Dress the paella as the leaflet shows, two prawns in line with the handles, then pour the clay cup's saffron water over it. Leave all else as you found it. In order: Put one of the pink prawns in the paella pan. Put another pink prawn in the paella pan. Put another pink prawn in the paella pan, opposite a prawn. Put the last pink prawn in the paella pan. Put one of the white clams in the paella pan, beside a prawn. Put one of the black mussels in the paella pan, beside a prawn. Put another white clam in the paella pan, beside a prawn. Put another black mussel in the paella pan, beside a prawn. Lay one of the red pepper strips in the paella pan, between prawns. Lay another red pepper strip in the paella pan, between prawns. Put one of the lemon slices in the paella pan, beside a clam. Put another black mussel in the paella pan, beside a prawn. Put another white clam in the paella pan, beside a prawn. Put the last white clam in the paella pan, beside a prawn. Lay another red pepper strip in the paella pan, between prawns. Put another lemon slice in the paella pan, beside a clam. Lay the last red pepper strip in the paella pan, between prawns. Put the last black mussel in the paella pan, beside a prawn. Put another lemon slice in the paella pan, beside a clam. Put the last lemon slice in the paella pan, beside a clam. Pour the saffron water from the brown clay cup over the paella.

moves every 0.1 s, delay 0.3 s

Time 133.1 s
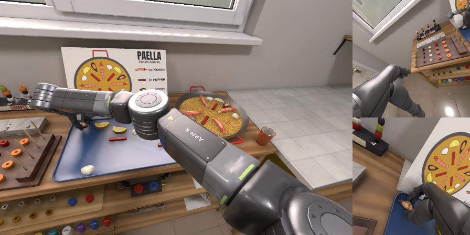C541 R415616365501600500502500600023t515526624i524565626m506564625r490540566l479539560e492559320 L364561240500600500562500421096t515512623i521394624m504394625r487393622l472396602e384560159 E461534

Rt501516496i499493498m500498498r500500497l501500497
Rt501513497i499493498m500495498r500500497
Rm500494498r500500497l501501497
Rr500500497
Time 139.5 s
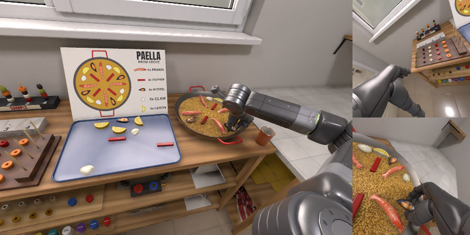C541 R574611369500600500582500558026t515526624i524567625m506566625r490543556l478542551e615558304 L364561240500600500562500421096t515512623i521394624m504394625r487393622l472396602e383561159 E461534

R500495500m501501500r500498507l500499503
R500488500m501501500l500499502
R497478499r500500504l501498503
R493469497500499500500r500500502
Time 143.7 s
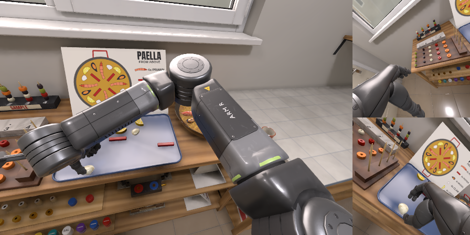C541 R440608315501600498469502595043t514518624i523575626m507575625r490541566l479539559e514542333 L364561240500600500562500421096t515512623i521394624m504394625r487393622l472396602e383561159 E461534

R501514500493499497500t501505500i500495500m500496500
R501508500497500499500i500495500m500496500
R501503499t500504500i500495500m500496500
Rt500503500i500495500m500496500
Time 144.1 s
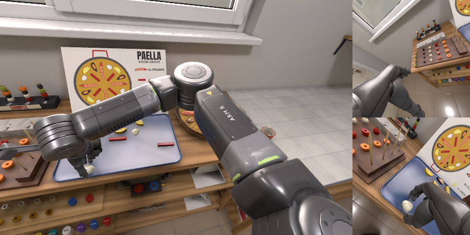C541 R440614315506598482467519593038t515520624i523573626m507573625r490541566l479539560e516547335 L364561240500600500562500421096t515512623i521394624m504394625r487393622l472396602e383561159 E461534

Rt500503500i500495500m500496500
Rt500503500i500495500m500496500
Rt500504500i500494500m500496500
Ri500494500m500496500
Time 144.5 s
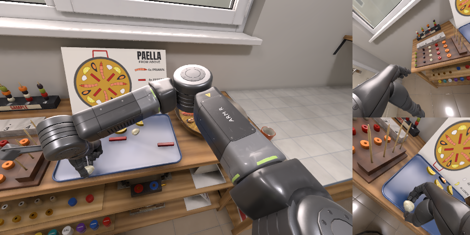C541 R440615315506598481468520593028t515524624i523566626m506568625r490541566l479539559e516548335 L364561240500600500562500421096t515512623i521394624m504394625r487393622l472396602e383561159 E461534

Rt500499500i500500499m500496500
Rt500502500i500497499m500499500
Rt501507499i500495499m500498499r500500499l500500499
R502495499t501509498r500500497l501500497
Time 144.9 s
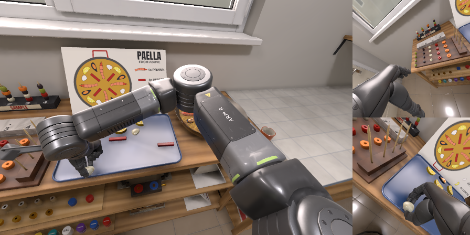C541 R440615315506598482468519593024t515525624i524563626m507564625r490541566l479539559e516548335 L364561240500600500562500421096t515512623i521394624m504394625r487393622l472396602e383561159 E461534

R502487499t501507499e500490499
R503475502r500500497l501500497
R506464505501498501500t500505499i499495499m499497499r500500497
R514462513504496502500t500504499i499497499m500497499l500501498
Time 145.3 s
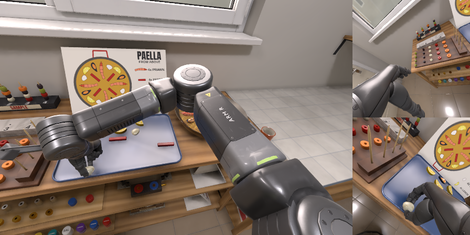C541 R440613315506598481468520593019t516529624i524561626m507564625r490541563l479539557e516547335 L364561240500600500562500421096t515512623i521394624m504394625r487393622l472396602e383561159 E461534

R524468521508493503500t500504499i499497499m500497499r499500497l500501498
R527481524508492503500t499500501i500497500m500498501r499500505l500500505
R517491516505494502500t499500502i501498501m500498502r500500506e523492504
R507498506t499500501i501498501m500497501r500500505e508497501
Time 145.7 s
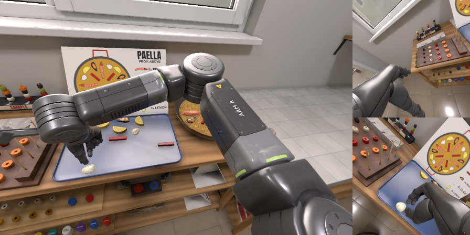C541 R445601319504599487463514592008t516535623i523556624m506560624r490541560l479540554e524540337 L364561239500600500562500421096t515512623i521394624m504394625r487393622l472396602e384560159 E461534

Rt500504500i500496500m500495500l500500501
Rt500505500m500495500
Rm500495500
Rt500504500i500499500m500495500
